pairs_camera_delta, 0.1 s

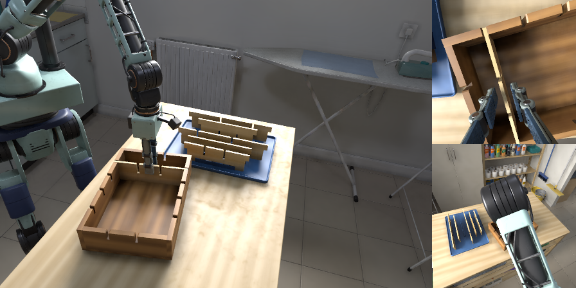R -193 59 945, -7 81 59, -9 58 -81, 28. Base. Camera 699, 7 -81 -59

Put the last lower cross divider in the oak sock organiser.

position x=+6 y=-30 z=-18 rotation rx=+0.0 ry=+0.7 rz=-0.9 | base forward=+0 left=+0 turn_left=+0.0
